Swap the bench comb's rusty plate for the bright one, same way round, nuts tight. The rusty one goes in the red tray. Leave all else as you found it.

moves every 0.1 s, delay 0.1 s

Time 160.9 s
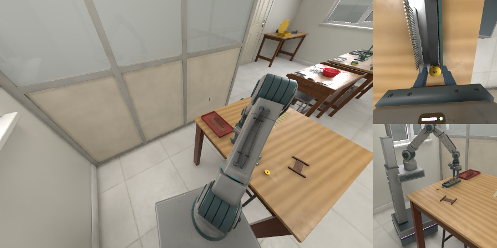C545 R588675386500600500426500432037e565551332

R500500500501437501500
R499500500501437501500
R500500500500439500500
R500500500500446500500
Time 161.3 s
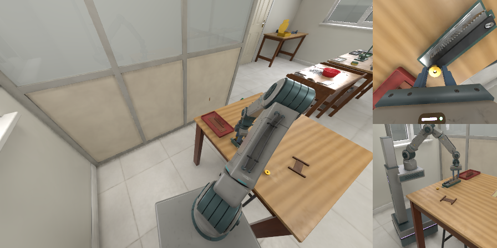C545 R588675386500600500506500400037e574553327

R499500500500456501500
R500500500500474501500
R501500500501490500463
hold
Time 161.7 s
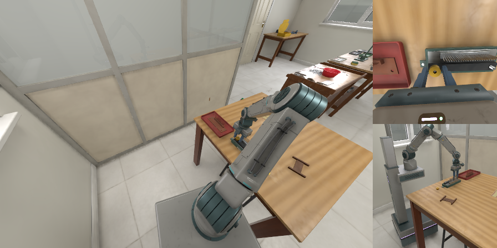C545 R588675386500600499554500416037e577555325

hold
hold
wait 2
R499500500500516500500
R499500500500533500500
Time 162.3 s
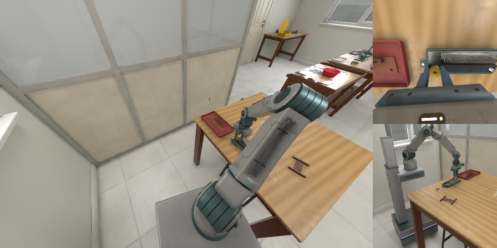C545 R588675386500600500554500416028e577554325

R499500500500548500500
R499500500499557500500
R499501500499561500500
R499501500499562499500
